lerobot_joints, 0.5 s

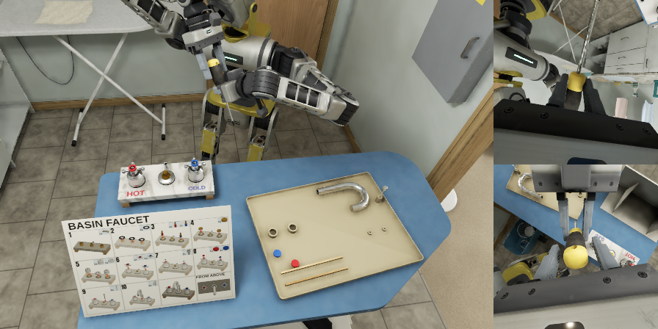R joints 145 20 -96 97 -46 68 4, 339 61 441, 24 45 -86, 95 -29 12, 55. L joints 98 46 -66 95 -32 89 127, 353 87 400, -39 -73 -56, 88 -48 0, 26. Torso joints 433. Base. Camera 1108 427 1040, -61 -20 -76, -36 93 5
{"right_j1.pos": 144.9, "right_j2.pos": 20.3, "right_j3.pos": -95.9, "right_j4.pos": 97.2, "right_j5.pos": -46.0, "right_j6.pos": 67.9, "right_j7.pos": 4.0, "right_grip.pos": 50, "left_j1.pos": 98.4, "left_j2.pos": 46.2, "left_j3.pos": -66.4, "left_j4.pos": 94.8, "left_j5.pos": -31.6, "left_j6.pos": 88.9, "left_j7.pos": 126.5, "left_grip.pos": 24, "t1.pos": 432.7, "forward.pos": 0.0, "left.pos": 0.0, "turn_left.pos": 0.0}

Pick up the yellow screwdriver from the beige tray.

{"right_j1.pos": 143.9, "right_j2.pos": 19.4, "right_j3.pos": -96.7, "right_j4.pos": 98.3, "right_j5.pos": -47.4, "right_j6.pos": 65.7, "right_j7.pos": 4.9, "right_grip.pos": 50, "left_j1.pos": 98.4, "left_j2.pos": 46.2, "left_j3.pos": -66.4, "left_j4.pos": 94.8, "left_j5.pos": -31.5, "left_j6.pos": 88.9, "left_j7.pos": 126.6, "left_grip.pos": 0, "t1.pos": 432.6, "forward.pos": 0.0, "left.pos": -0.1, "turn_left.pos": 0.0}
